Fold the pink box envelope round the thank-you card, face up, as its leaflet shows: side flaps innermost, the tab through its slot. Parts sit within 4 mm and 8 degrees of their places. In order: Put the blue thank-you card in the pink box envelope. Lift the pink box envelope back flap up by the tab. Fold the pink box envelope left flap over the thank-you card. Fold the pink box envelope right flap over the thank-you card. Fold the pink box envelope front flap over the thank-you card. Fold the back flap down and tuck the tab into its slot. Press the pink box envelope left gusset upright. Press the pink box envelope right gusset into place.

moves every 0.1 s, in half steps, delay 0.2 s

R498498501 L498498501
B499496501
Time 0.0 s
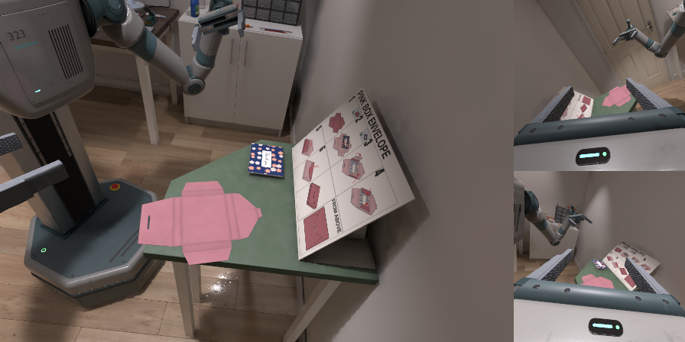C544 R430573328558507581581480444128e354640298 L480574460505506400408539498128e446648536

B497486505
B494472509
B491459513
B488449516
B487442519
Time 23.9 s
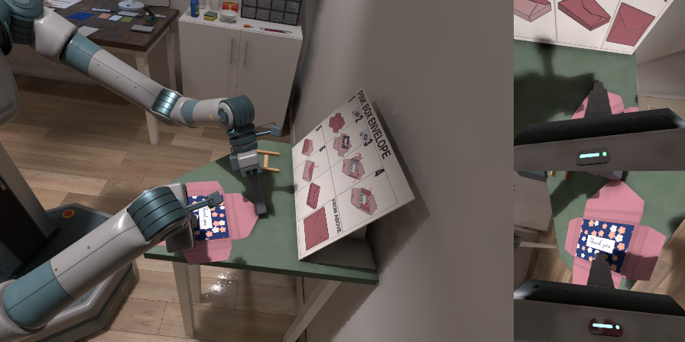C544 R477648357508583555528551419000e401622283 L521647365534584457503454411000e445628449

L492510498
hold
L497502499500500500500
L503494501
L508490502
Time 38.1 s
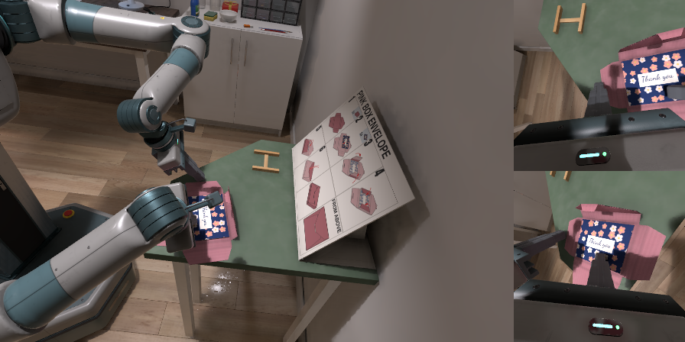C544 R476648357507583555528551419000e401623283 L477648393544588520520513403000e461576462

Re500506507 L501474487e503466486
L502474485e504460483
L501480487e502464485
L500488500496500498500
L495502518492500498500
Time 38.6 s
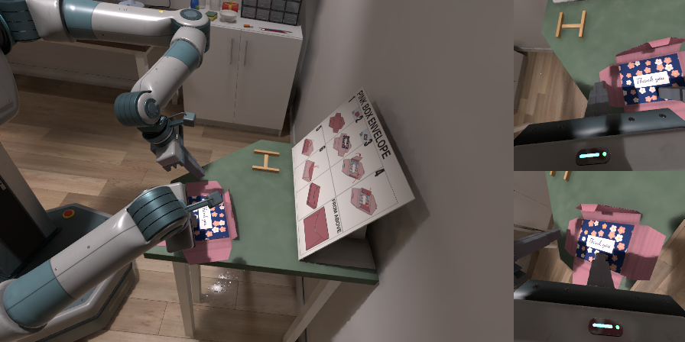C544 R476648357507583555528551419000e401623283 L477643391544588520520512403000e461569460

L492518529487500499500
L494530528485500498500
L496534517486500497500
L497532507488500496500
L498522501492500498500
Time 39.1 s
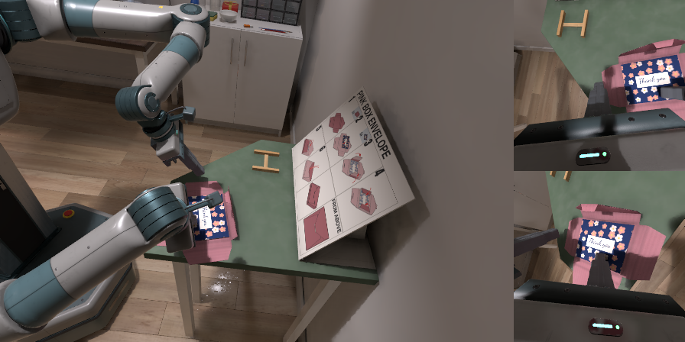C544 R476648357507583555528551419000e401623283 L476645394545588513520505402000e460571468

hold
hold
hold
L498498504
L498498508
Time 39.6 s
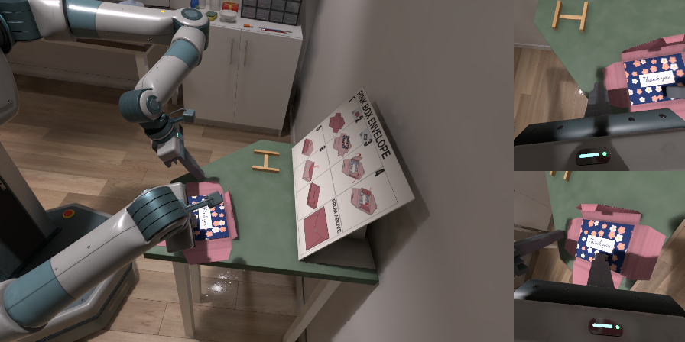C544 R476648357507583555528551419000e401623283 L476649395546588509520500402000e460574471

L498498508
hold
hold
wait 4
L500502496507500500500
L499504491515500502500
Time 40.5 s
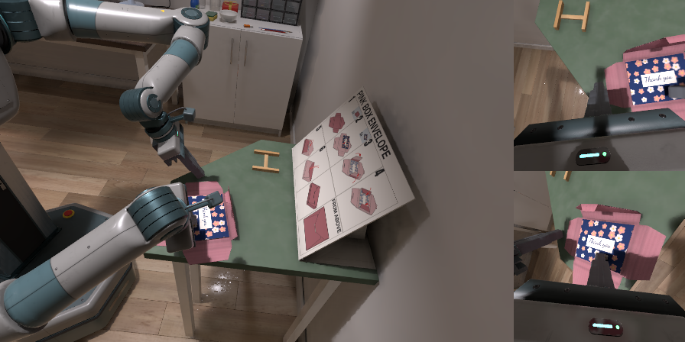C544 R476648357507583555528551419000e401623283 L476649396546588509520500402000e459574472

L499504487519500504500
L500500486518500503500
L501498490513500501500
hold
L499496498
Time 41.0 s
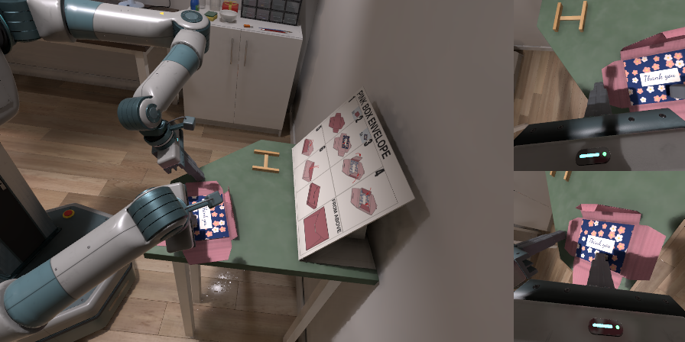C544 R476648357507583555528551419000e401623283 L476649394544588519520511403000e461573463

L499494498
L499488498
Re501504502 L499486498e501486497
L499480498
L500476496
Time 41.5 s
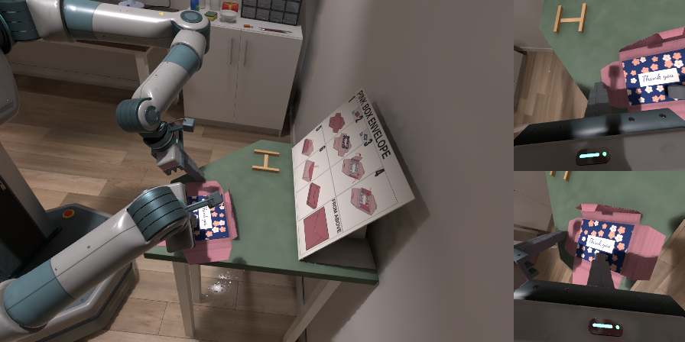C544 R476648357507583555528551419000e401623283 L476648393544587520520512403000e461572462

L502474492
L502474489
L502474485
L500478486498500501500
L499490498496500500500
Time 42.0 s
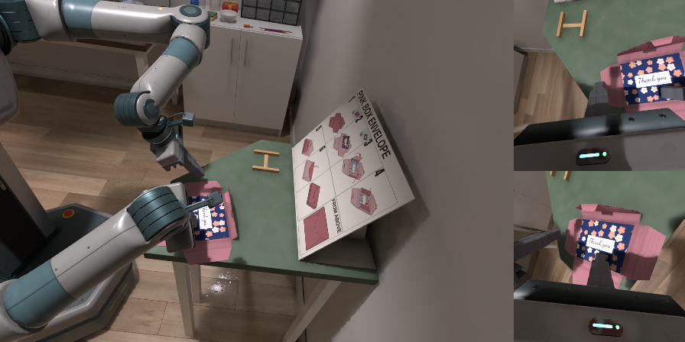C544 R476648357507583555528551419000e401623283 L477643392544587520520512403000e461568460

L495504515492500498500
L495520525489500498500
L493532526486500497500
L496536517486500497500
L498532508486500497500
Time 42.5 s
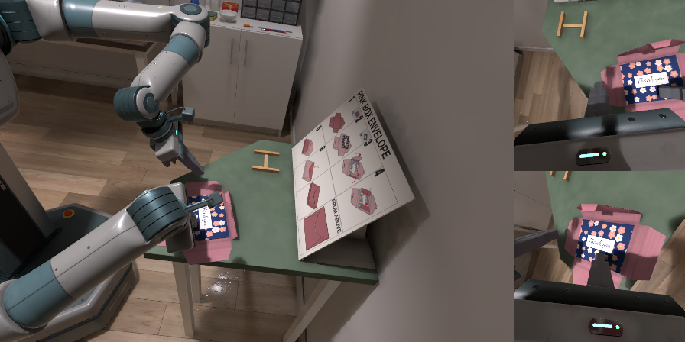C544 R476648357507583555528551419000e401623283 L476644394545588515520506402000e461570466

L498520501
hold
L499502498
hold
hold
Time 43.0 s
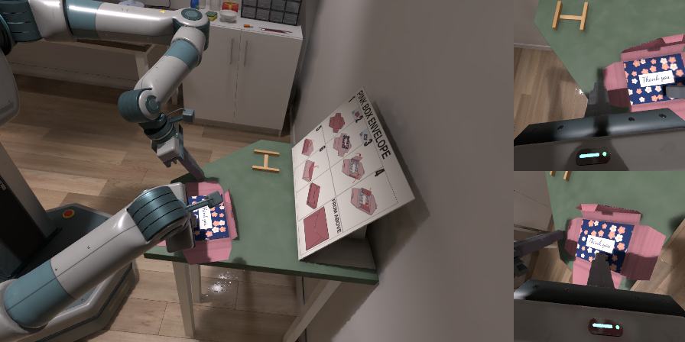C544 R476648357507583555528551419000e401623283 L476649395546588510520500402000e460574470

L498500504
L498500508
L497500509
hold
L498498501
hold
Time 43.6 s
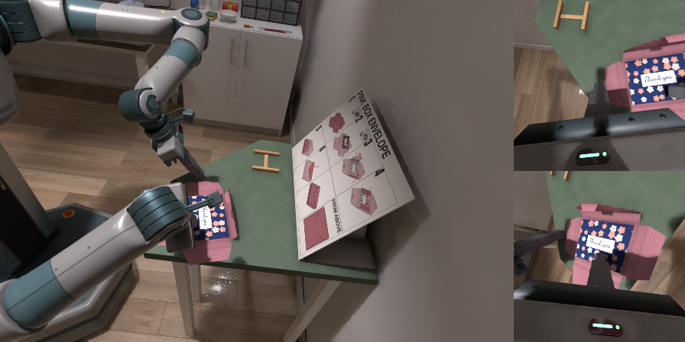C544 R476648357507583555528551419000e401623283 L476649396546588510520500402000e459574472

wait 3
L501504497507500500500
L502506492514500503500
L503506486519500504500
L502500485519500504500e510486446
L501498487
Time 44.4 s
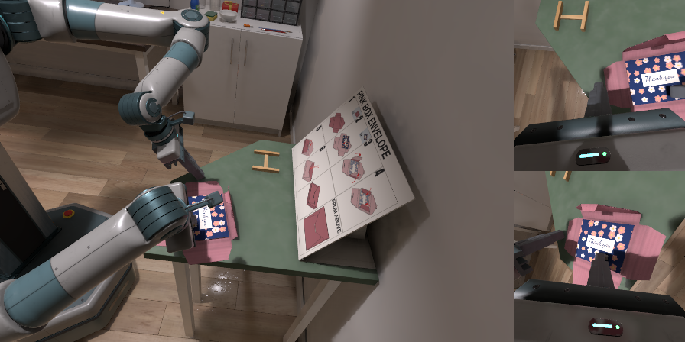C544 R476648357507583555528551419000e401623283 L476650395545588515520507402000e460574467

hold
L500496496
L500492496
L500488496
L500484493
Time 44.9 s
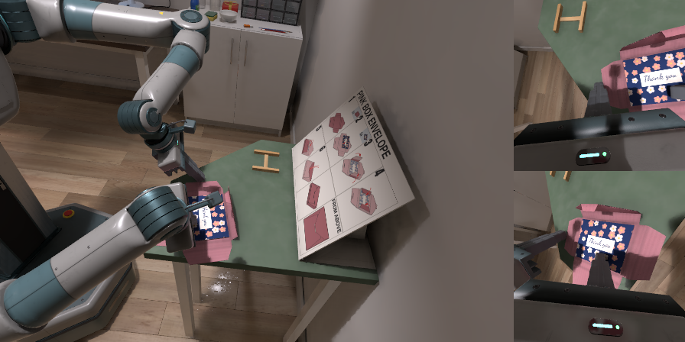C544 R477648357507583555528551419000e401623283 L477649394544588521520513403000e461572461

L500480493
L501476490
L501474487
L502472485
L501474480
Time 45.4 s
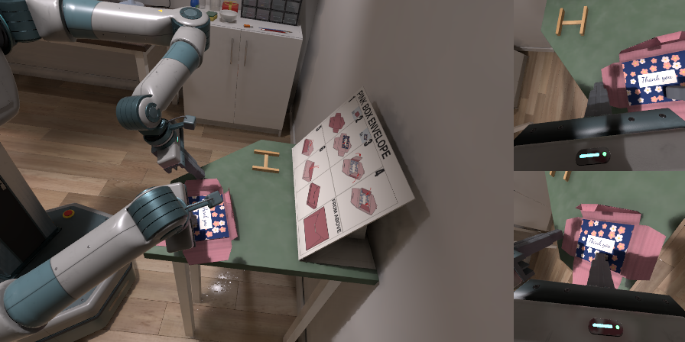C544 R477648357508583555528551419000e401623283 L477645393544588521520513403000e461570461

L501478483
L498488497494500499500
L495500515492500498500
L495516525486500497500
L496528527483502496500
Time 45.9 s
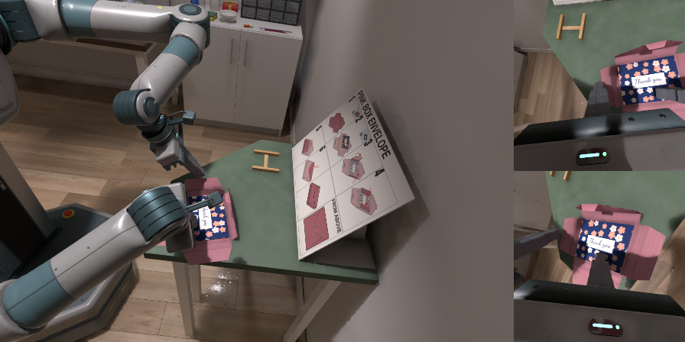C544 R477648357508583555528551419000e401623283 L477642391544588519520511403000e461568461

L496534517486500497500
L495532508489500498500
L497522499492500498500
hold
hold
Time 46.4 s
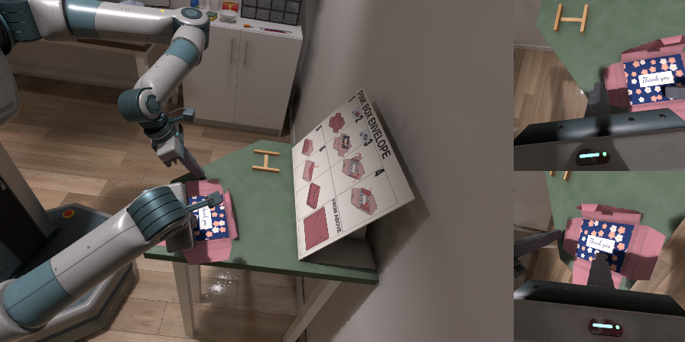C544 R477648357507583555528551419000e401623283 L476648394546588510520501402000e460574470

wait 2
L500500496
L502502492
L501494487
L503484486
L503476482
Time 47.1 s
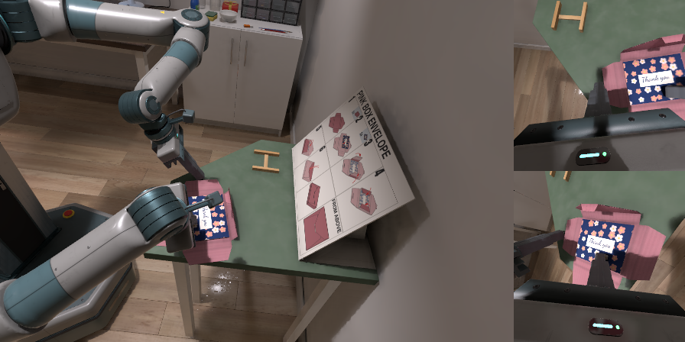C544 R477648357508583555528551419000e401623283 L476649394546588509520500402000e460574469

L504476476e505480478
L505482471e505486471
L506490468
L505500463
L506506465
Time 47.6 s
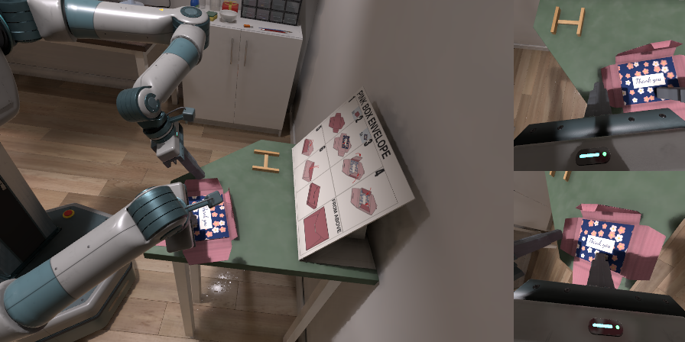C544 R477648357508583555528551419000e401623283 L477644390546588510520500402000e461571465

L506512468
L504516473
L503518482
L500514493
L497508507
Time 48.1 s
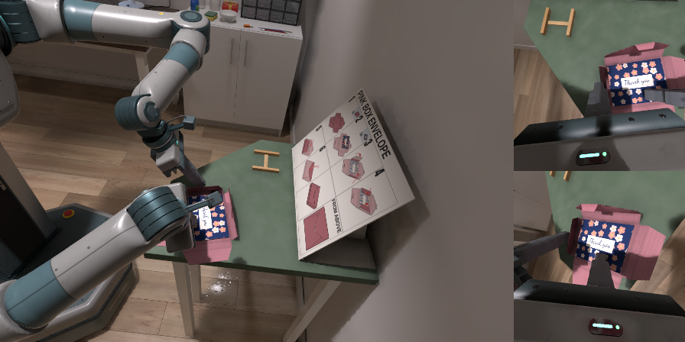C544 R477648357508583555528551419000e401623283 L479647383546588510520500402000e462573459

L495504518
L495504522
L496508519
L498508508
L501506497
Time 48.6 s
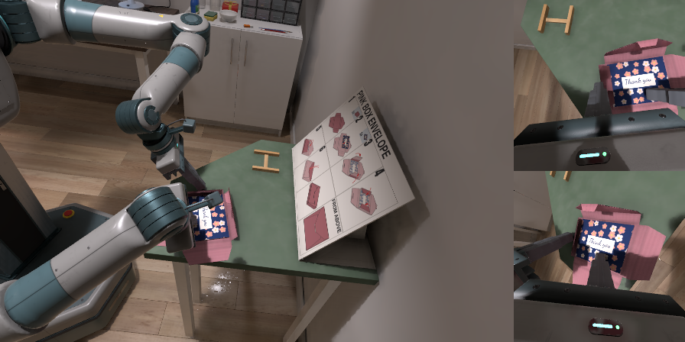C544 R477648357508583555528551419000e401623283 L478649385546588509520500402000e461574462

L500498493
L500492493
L501486490
L500484488
L502484485
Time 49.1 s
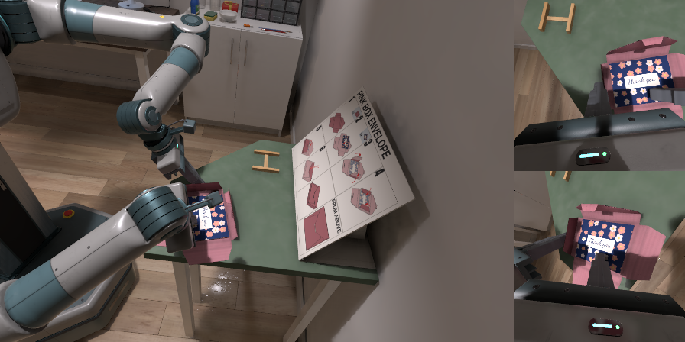C544 R477648357507583555528551419000e401623283 L478649386546588510520500402000e461574461

L501486483
L503488482
L503492479
L503496479
L503502479
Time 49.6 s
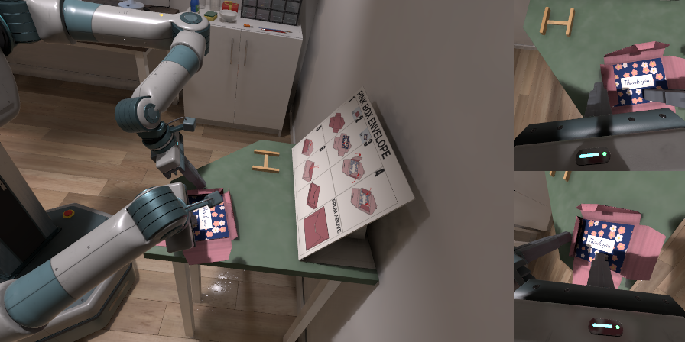C544 R477648357508583555528551419000e401623283 L479646383546588510520500402000e462573459

L503506482
L503510482
L501512487
L500512493e501500490
Le500498493
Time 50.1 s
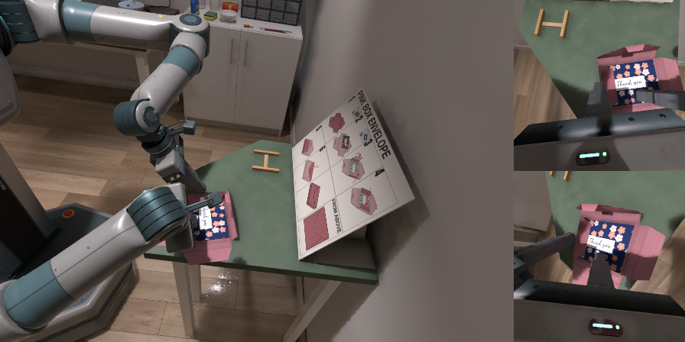C544 R477648357508583555528551419000e401623283 L479646379546588509520500402000e462574455

L500504500
L497494507
L499478513498500501500
R498502501 L506458517488502508500
R499492498 L518444513476506515500
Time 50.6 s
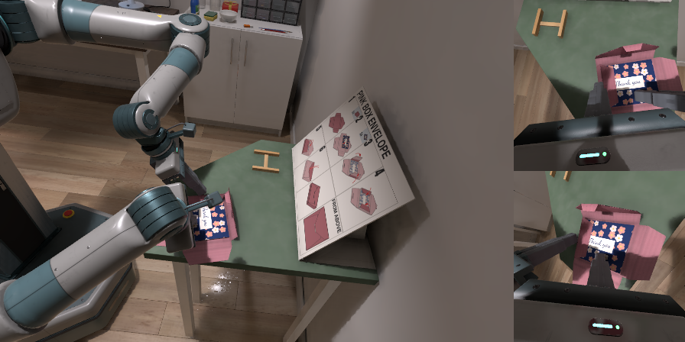C544 R477648357508583555528551419000e401623283 L480646379546588509520500402000e462572456

R502476492491502494500 L526452500466508522500
R509460480482506487500 L530468483462510522500
R516464459475510480500 L529484467460508523500
R523480440470512476500 L528492458459508521500
R528498425469512474500 L529502456461508520500
